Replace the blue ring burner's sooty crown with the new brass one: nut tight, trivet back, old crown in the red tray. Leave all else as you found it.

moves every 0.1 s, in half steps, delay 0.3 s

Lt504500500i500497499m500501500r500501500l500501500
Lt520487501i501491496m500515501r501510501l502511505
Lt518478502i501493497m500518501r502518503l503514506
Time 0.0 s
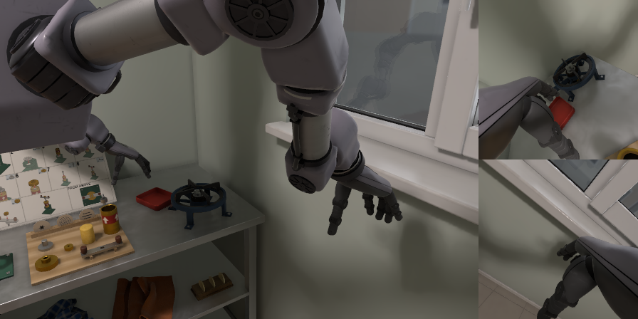C522 R554592404500600500586500552096t515488623i526605624m505606625r484606622l460602603e506491334 L405628536500600500414500449096t515512623i526395624m505394625r484394622l460398603e310545517

Lt511460501i501493496m500515502r502518502l503515505
Lt501459497i501493496m500518498r502518500l503515504
Lt500457489i501493496m500518497r502518499l503515502
Lt500460481i501493496m500517496r502518498l503515501
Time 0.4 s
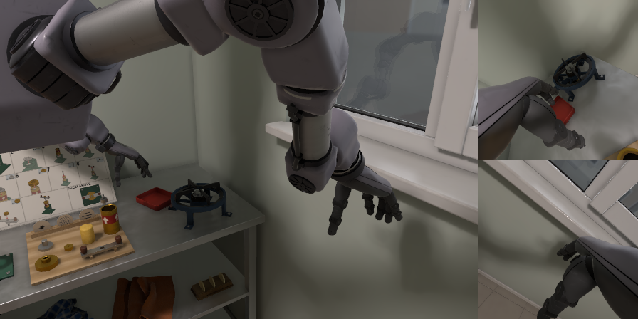C522 R554592404500600500586500552096t515488623i526605624m505606625r484606622l460602603e506491334 L405628536500600500414500449082t533496625i527389622m505409626r485407624l463410608e310545517

Lt500464475i501493496m500516494r501517496l503515500
Lt499470473i501493496m500516493r501517495l503515499
Lt499481480i501493496m500515493r501516494l503515498
Li501493495m500514491r501515493l503515496
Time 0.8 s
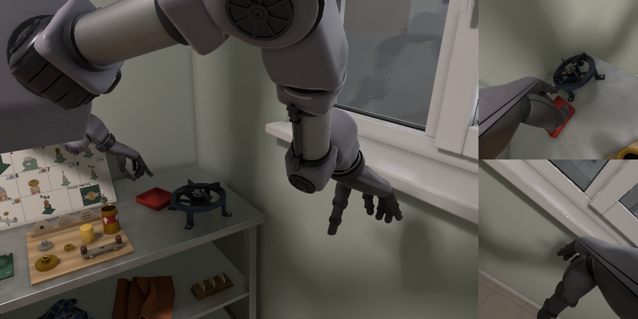C522 R554592404500600500586500551096t515488623i526605624m505606625r484606622l460602603e506491334 L405628536500600500414500449019t533442612i527385620m505430623r487430622l467429611e310545517

Li501493495m500513490r501514492l503514495
Li501493495m500512489r501514491l503514494
Lm500511489r501513490l503513493
Li501493495m500510488r501512489l502512492 B503501495
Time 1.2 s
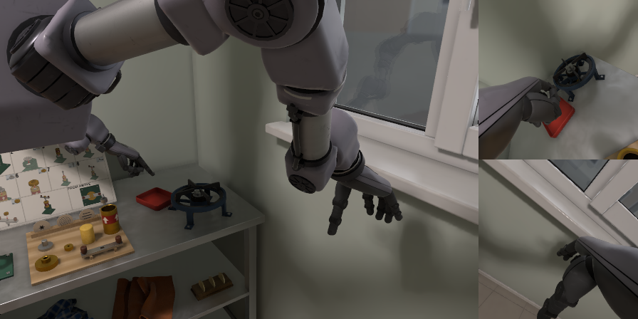C522 R554592404500600500586500551096t515488623i526605624m505606625r484606622l460602603e506491334 L405628536500600500414500449000t532418589i527380618m505450613r489451614l471449608e310545517

Li501493495m500509488r501511488l502511492 B511505482
Li501493495m500508487r501510488l502508492 B522510465
Li501493495m500506487r500508487l501506494 B533514449
Li501494495m500504489r500505490l501503495 B540516437
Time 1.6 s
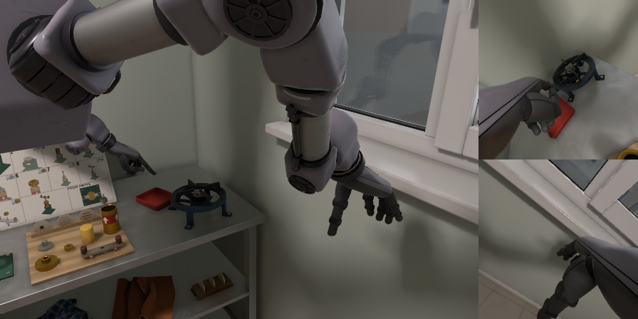C522 R554592403500600500586500551096t515488623i526605624m505606625r484606622l460602603e505491334 L406628537500600500414500449000t532417588i528376615m505464598r490468601l474465599e311545518

Li501494495m500501492r500502492l500502495 B543517432
Li501494495m500499494r500500494 B543517433
Li501494494m500498495r500499495l500501496 B541516436
Li501494494m500498495r500499495l500501495 B534513447
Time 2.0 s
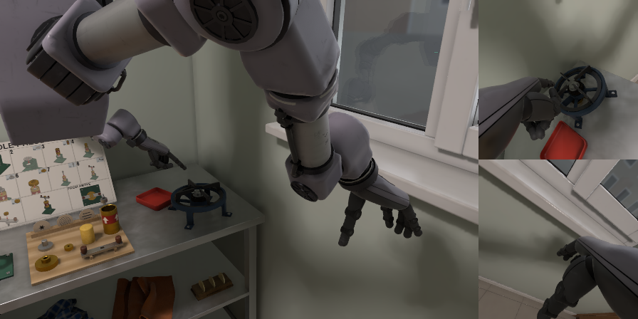C522 R558592392500600501593500537096t515488623i526605624m505606625r484606622l460602603e500491331 L433628547500600500407500463000t532417588i529368609m505471582r491477586l476473591e332545540

Li501494494m500498495r500499495l500501495 B523510463
Li501495494m500497496r500499495l500501495 B512506479
Li501495494m500497496r500498495l500501495
Li501495494m500497496r500498495l500500495
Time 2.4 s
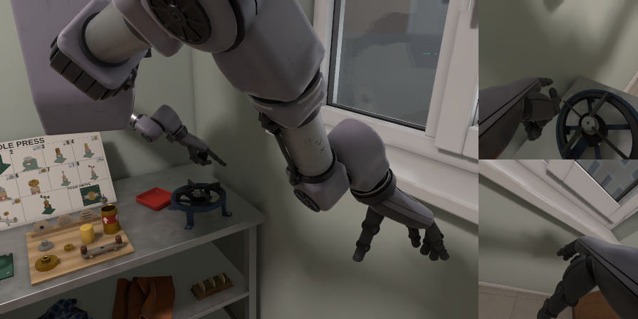C522 R561592378500600501598500520096t515488623i526605624m505606625r484606622l460602603e493491328 L464628552500600500402500480000t532417588i530362603m505469575r490476579l476474584e365545564

Lm500497496r500498496l500500496
Lm500497496r500498496l500500496
Li500501500m500497497r500497496l500500496
Li500501501m500496497r500497496l500499496
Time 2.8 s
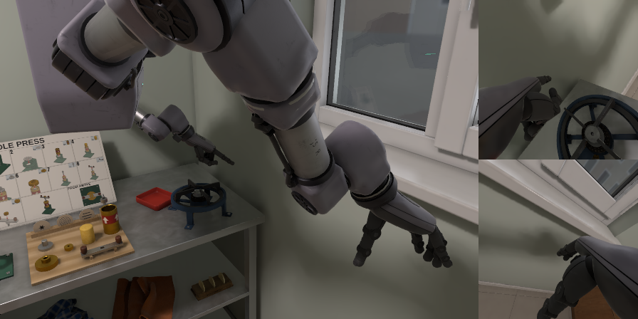C522 R561592376500600500598500518096t515488623i526605624m505606625r484606622l460602603e492491328 L468628552500600500402500482000t532417588i530356596m505465569r490474572l476475578e372545568

Li500502502r500497496l500499496
Li500501501r500497496l500499496
Lr500497496l500499496
Lr500497496l500499496
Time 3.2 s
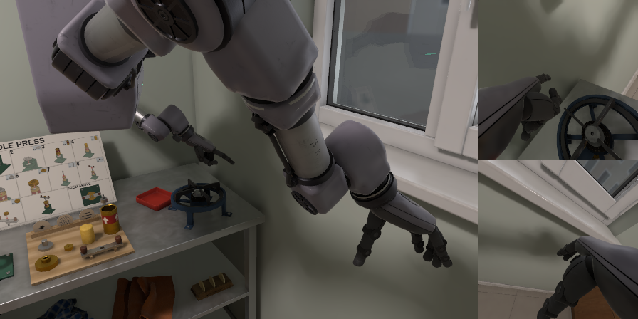C522 R561592377500600500598500518096t515488623i526605624m505606625r484606622l460602603e492491328 L468628552500600500402500482000t532417588i530356596m505461565r490470567l476475573e372545568

L500500500498498501500r500497497l500499496
L500500504495494504500r500496497l500498496
L503498510492484511500r500497497l500498496
L502498519488470521500l499498497
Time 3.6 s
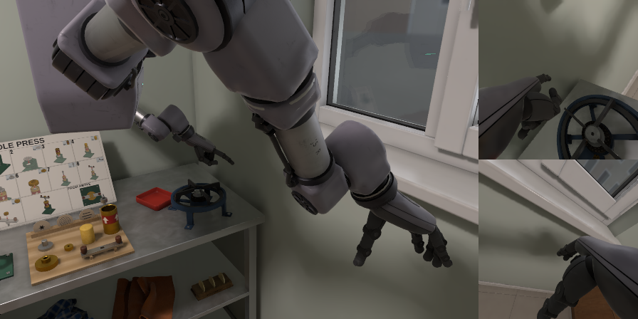C522 R561592377500600500598500518096t515488623i526605624m505606625r484606622l460602603e492491328 L468628552500600500402500482000t532417588i530357597m505460564r489466562l475473567e372545568

L500500522483456528500l499498497
L495502527483448533500l499498497
L488502530483442537500l499498497
L480508528484440537500l499497497
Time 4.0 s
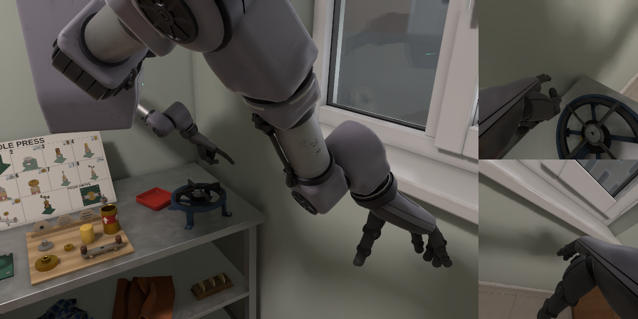C522 R561592377500600500598500518096t515488623i526605624m505606625r484606622l460602603e492491328 L468628555490599492406488467000t532417588i530357597m505460564r489463558l475471562e377543573

L475512530486438536500l499497497
L469516528487436533500l499497497
L467518529486436531500l499497497
L464520531485434529500
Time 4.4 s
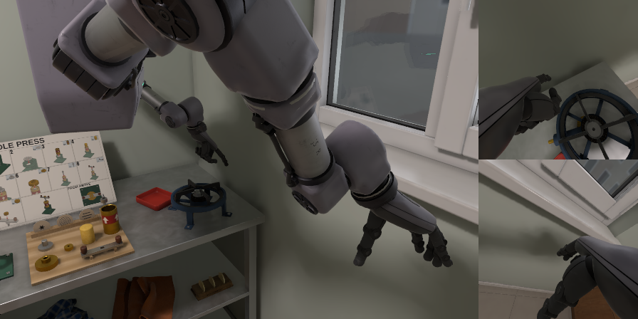C522 R561592377500600500598500518096t515488623i526605624m505606625r484606622l460602603e492491328 L464629560474592472434461436000t532417588i530357597m505460564r489463558l474467558e388539580

L465522528484434526500e552444535
L468524527485434523500e552446528
L470524526484432521500e546456522
L475522526483432520500e534468515
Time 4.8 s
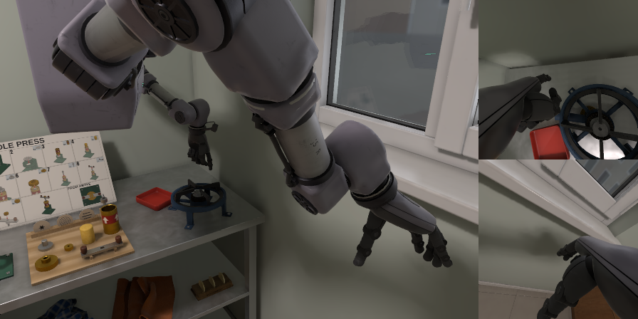C522 R561592377500600500598500518096t515488623i526605624m505606625r484606622l460602603e492491328 L457633565473582449480444420000t532417588i530357597m505460564r489463558l473464555e395536584

L478518524483434515500e514486506
L484516526482432513500e502500499
L489514528482430513500e494510496
L495512531483432511500e491514495
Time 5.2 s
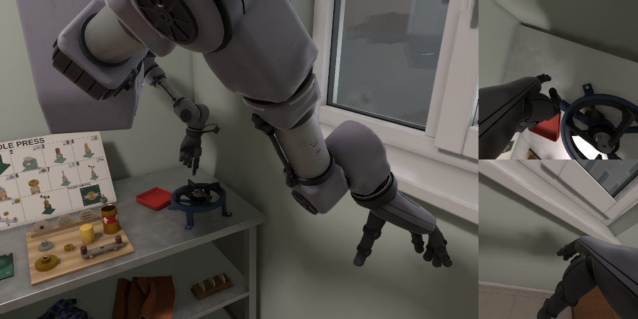C522 R561592377500600500598500518096t515488623i526605624m505606625r484606622l460602603e492491328 L452638569492572431527434429000t532417588i530357597m505460564r489463558l473464555e404527589

L501510533484430508500e492514497
L506508535484430508500e490516494
L509508538483430506500
L514504542482432504500
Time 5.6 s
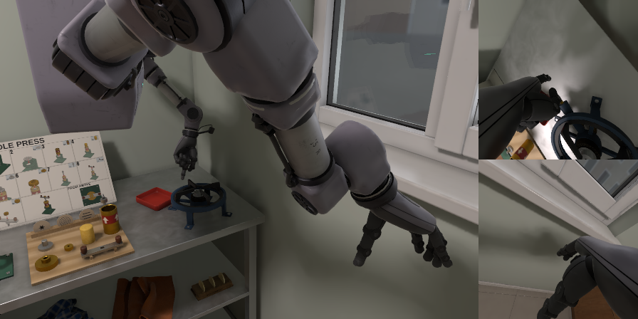C522 R561592377500600500598500518096t515488623i526605624m505606625r484606622l460602603e492491328 L452640575523563426561431461000t532417588i530357597m505460564r489463558l473464555e403528588

L517502548479430503500
L519500548479432502500
L520502550478432500500
L518502551475434499500
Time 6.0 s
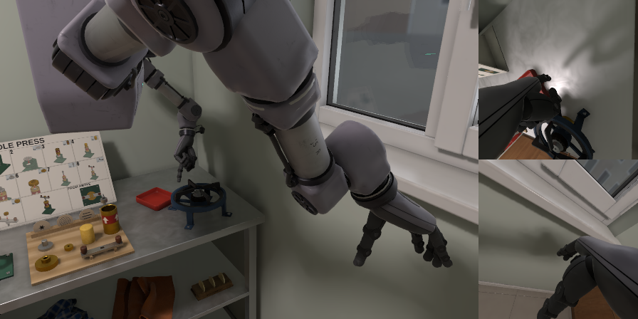C522 R561592377500600500598500518096t515488623i526605624m505606625r484606622l460602603e492491328 L456641584557556439573432505000t532417588i530357597m505460564r489463558l473464555e401532587

L517504549470436499500
L515510544466436499500
L512518534463440498500
L508528516461448501500
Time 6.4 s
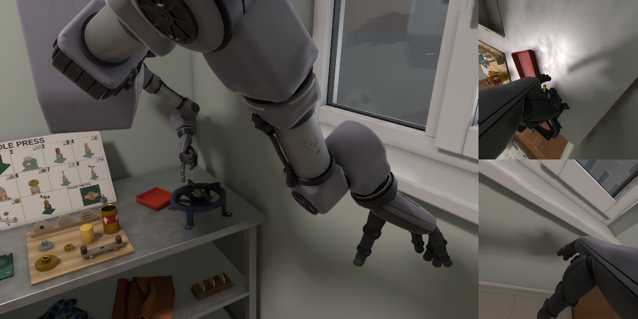C522 R561592377500600500598500518096t515488623i526605624m505606625r484606622l460602603e492491328 L461641596580547464559437550000t532417588i530357597m505460564r489463558l473464555e399539585

L508534498462456503500
L507538483462466505500
L507540474465474506500
L507534470471484505500
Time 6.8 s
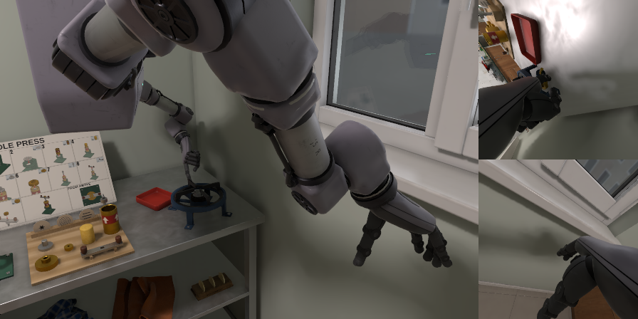C522 R561592377500600500598500518096t515488623i526605624m505606625r484606622l460602603e492491328 L463645602590542487532456584000t532417588i530357597m505460564r489463558l473464555e400553579

L507528470478490504500
L505520478484494503500
L503512488
L501506493496498502500
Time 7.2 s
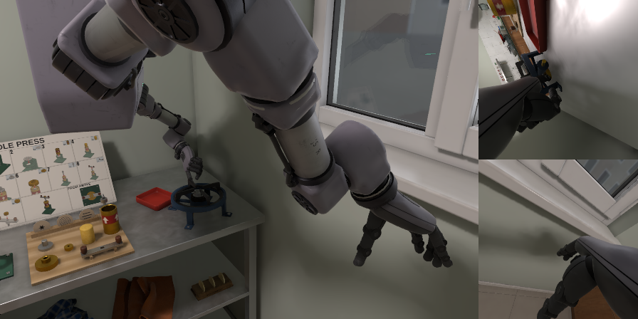C522 R561592377500600500598500518096t515488623i526605624m505606625r484606622l460602603e492491328 L465652597590543492518479596000t532417588i530357597m505460564r489463558l473464555e405564573

hold
hold
hold
L501502497498502501500
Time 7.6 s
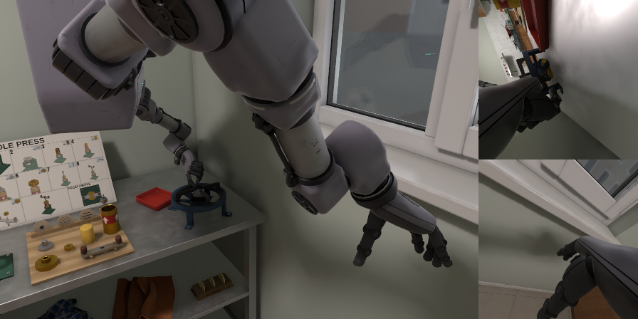C522 R561592377500600500598500518096t515488623i526605624m505606625r484606622l460602603e492491328 L465655594590544492516485598000t532417588i530357597m505460564r489463558l473464555e408568571

L504504494496502502500
L510508484494502501500
L511512477490504503500
L512514470488504503500
L516514468488504503500
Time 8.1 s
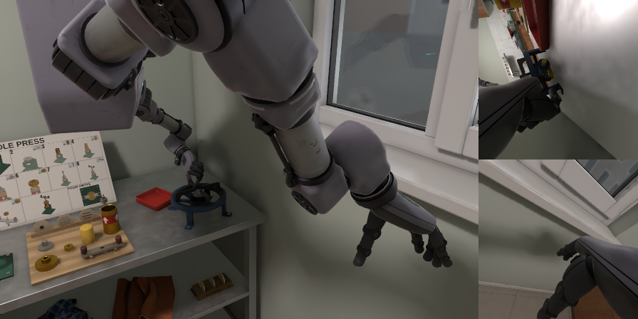C522 R561592377500600500598500518096t515488623i526605624m505606625r484606622l460602603e492491328 L466655593589544491517486598000t532417588i530357597m505460564r489463558l473464555e409569571

L516514468489504505500
L514512469489504505500
L513510472491504504500
L510510475493502504500
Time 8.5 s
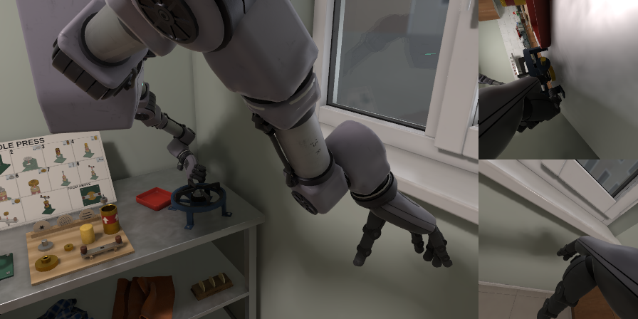C522 R561592377500600500598500518096t515488623i526605624m505606625r484606622l460602603e492491328 L468658587588545485520495598000t532417588i530357597m505460564r489463558l473464555e413572569

L509508478495502503500
L508506480495502503500
L508506480
L507504483496500502500
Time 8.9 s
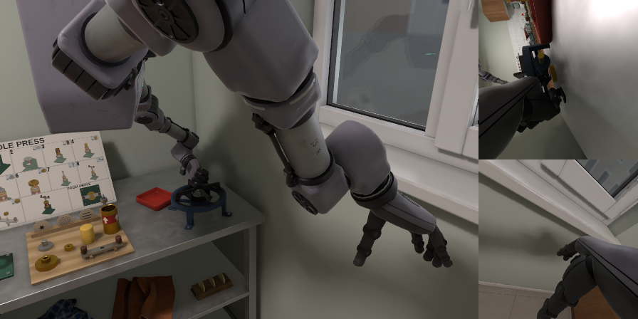C522 R561592377500600500598500518096t515488623i526605624m505606625r484606622l460602603e492491328 L471661581586547480522501598000t532417588i530357597m505460564r489463558l473464555e415575566

L503504488
L503504492
L502502495
Li500499500
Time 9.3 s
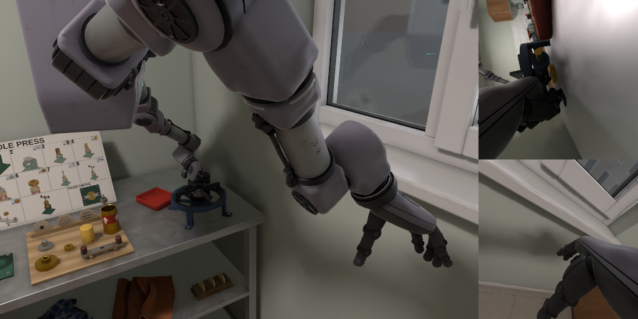C522 R561592377500600500598500518096t515488623i526605624m505606625r484606622l460602603e492491328 L472662577585548478522504597000t532417588i530357597m505460564r489463558l473464555e415576565

L498500501501500502500
hold
L500500500
hold
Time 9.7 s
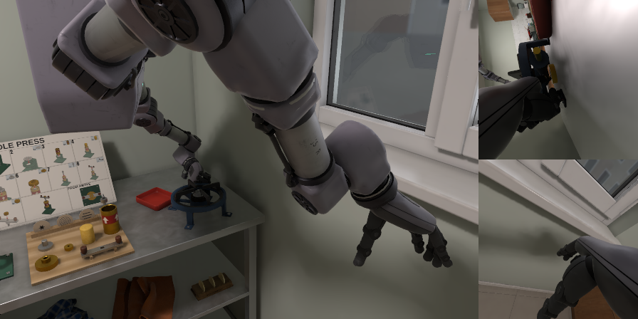C522 R561592377500600500598500518096t515488623i526605624m505606625r484606622l460602603e492491328 L473662576585548478522505597000t532417588i530356597m505460564r489463558l473464555e415577564

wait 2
L500502500
L500504500
L500504500
L500504500i500498497
L500504500i501496493
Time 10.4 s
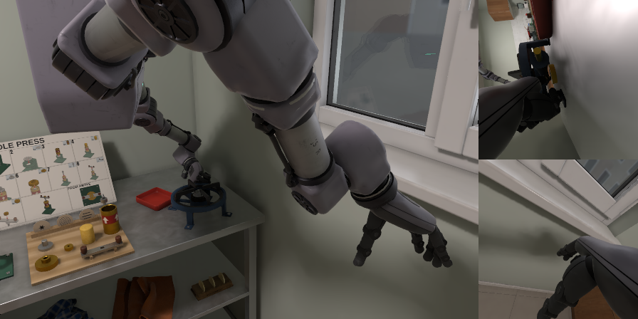C522 R561592377500600500598500518096t515488623i526605624m505606625r484606622l460602603e492491328 L473662576585548478522504597000t532417588i530356597m505460564r489463558l473464555e414576565

Li501496493
Li500497495
L496502500t500500498i500499498
L495502503t500502499i500501501
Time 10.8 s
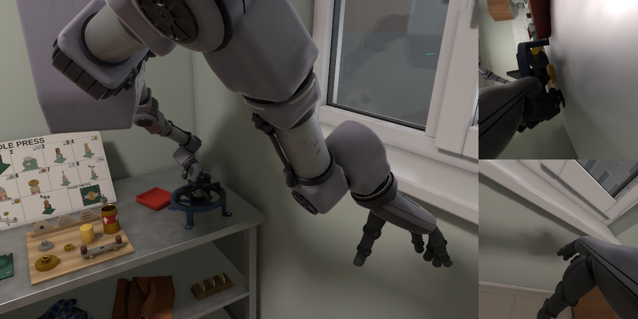C522 R561592377500600500598500518096t515488623i526605624m505606625r484606622l460602603e492491328 L473663576585548478522505597000t532417588i530355595m505460564r489463558l473464555e416577564

L493502508502502499500t500503500i500503505
L491500513504502498500t500500501i499505507
L491500518505502497500
L491500518507502496500t500498501i499507508
